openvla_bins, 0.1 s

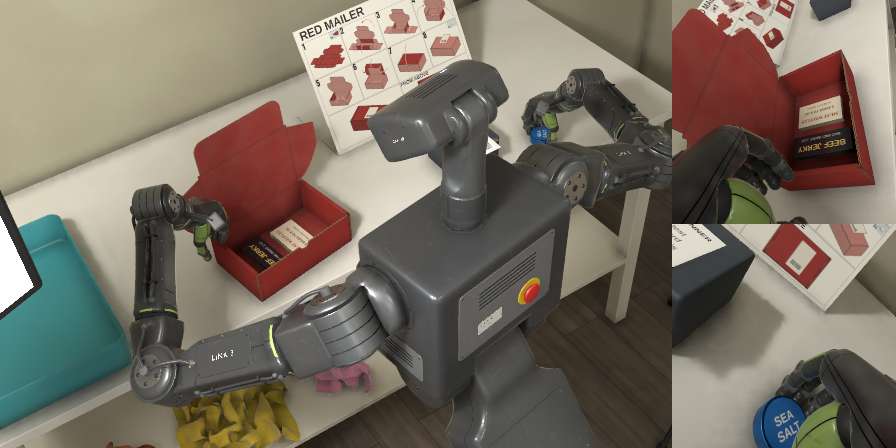R 469 -203 2130, 8 72 69, -54 -55 64, 47, tips 16 15 124, 21 76 125, 4 77 126, -13 70 122, -27 71 109. L -232 41 1755, 9 71 70, -38 67 -64, 34, tips 15 -22 125, 21 -71 125, 4 -71 125, -13 -72 121, -27 -74 109. Base. Camera 1391, -9 -71 -69

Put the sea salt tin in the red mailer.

128 128 128 128 128 128 85 128 128 128 128 128 128 128 128 128 128 128 128 128 128 128 128 128 128 128 128 128 89 128 128 128 128 128 128 128 128 128 128 128 128 128 128 128 128 128 128
